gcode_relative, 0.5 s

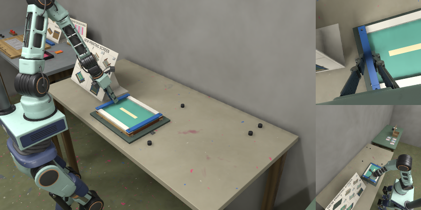R 433 23 66, 39 0 -92, 0 -100 0, 23. Base. Camera -310 -1213 879, 56 65 -52, 74 -67 -4

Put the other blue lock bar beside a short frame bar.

G91 G1 X-1.9 Y0.4 Z-5.4 A0.0 B-0.7 C0.0 S0.0
